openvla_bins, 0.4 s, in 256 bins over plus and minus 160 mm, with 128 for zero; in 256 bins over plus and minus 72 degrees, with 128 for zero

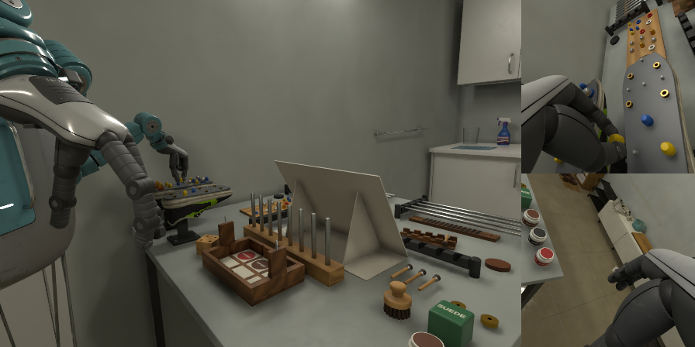R -150 46 279, 4 98 18, 93 3 -37, 96, tips 15 -12 123, 21 106 124, 4 106 125. L -287 16 1051, 5 98 19, -44 19 -88, 2, tips 15 -35 124, 16 -59 125, 7 -45 63. Base. Camera 416, -4 -98 -18

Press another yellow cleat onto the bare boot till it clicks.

128 128 128 128 128 128 255 128 128 128 128 128 128 128 128 128 128 135 129 128 128 128 1 130 128 128 128 128 128 128 128 128 128 128 128
